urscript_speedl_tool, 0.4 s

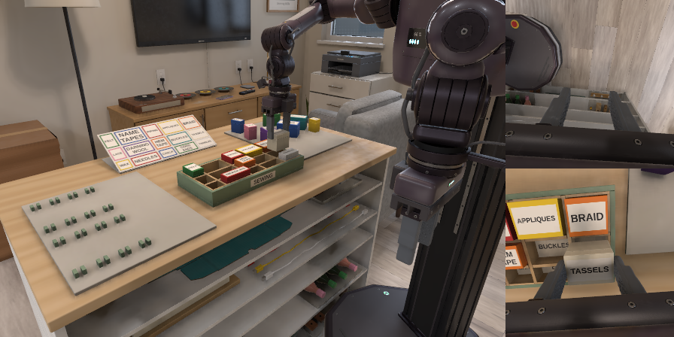R 81 351 1056, 0 100 0, 73 0 68, 60. L 229 299 400, 0 100 0, -72 0 -69, 51. Base. Camera 467, 0 41 91, 100 0 0

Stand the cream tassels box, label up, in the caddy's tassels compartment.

speedl(in_tool([-0.001, 0.002, 0.060, 0.00, 0.00, 0.00]), a=5) # right
rq_move(123) # right
speedl(in_tool([0.000, 0.000, 0.000, 0.00, 0.00, 0.00]), a=5) # left
rq_move(137) # left
set_base([0.000, 0.000, 0.000])
